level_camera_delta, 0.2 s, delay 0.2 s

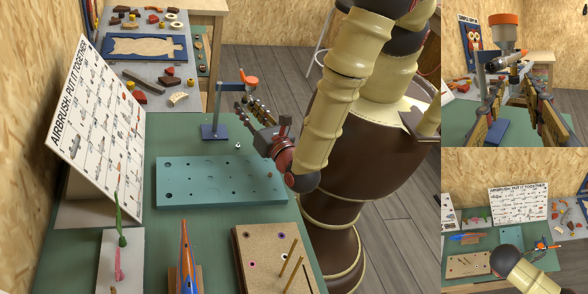R 130 593 805, -43 0 90, 90 2 43, 34. Base. Camera 713, 7 68 73, 100 -10 0

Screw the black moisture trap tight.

R490501500500580499500 B500500500
